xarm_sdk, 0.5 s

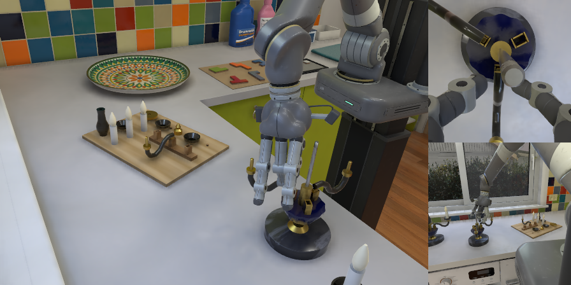R 557 328 155, -11 19 -98, 81 58 2, 26, tips 0 -26 176, 30 108 169, 0 23 178, -30 106 172. Camera 1015 836 609, -40 -76 -50, -90 44 5
arm.set_servo_cartesian([557.4, 327.9, 155.1, 179.0, -12.7, 125.9])
arm.set_gripper_position(147)
arm.move_thumb(0.0, -26.1, 175.6)
arm.move_index(30.3, 108.5, 169.2)
arm.move_middle(0.0, 23.4, 177.8)
arm.move_ring(-30.3, 105.8, 171.6)

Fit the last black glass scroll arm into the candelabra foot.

arm.set_servo_cartesian([560.4, 324.0, 178.8, 179.4, -12.4, 125.8])
arm.set_gripper_position(156)
arm.move_thumb(0.0, -27.0, 176.2)
arm.move_index(30.3, 123.8, 157.9)
arm.move_middle(0.0, 25.3, 177.7)
arm.move_ring(-30.3, 124.8, 156.7)
